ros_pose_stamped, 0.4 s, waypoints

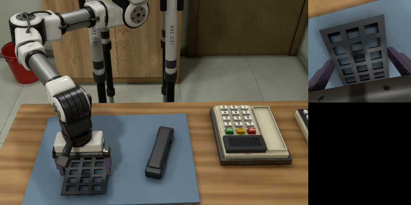R 777 -110 33, 0 0 -100, 1 -100 0, 108. Base. Camera 1336 58 725, -77 2 -64, 2 100 0
pose: {position: {x: 0.7766, y: -0.1096, z: 0.0332}, orientation: {x: 1.000, y: 0.004, z: -0.002, w: 0.001}}
gripper: {position: 0.1078}
base: {forward: 0.0000, left: 0.0000, turn_left: 0.000}

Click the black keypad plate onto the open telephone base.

pose: {position: {x: 0.7747, y: -0.1056, z: 0.0532}, orientation: {x: 1.000, y: 0.004, z: -0.002, w: 0.001}}
gripper: {position: 0.1000}
base: {forward: -0.0002, left: 0.0001, turn_left: 0.000}
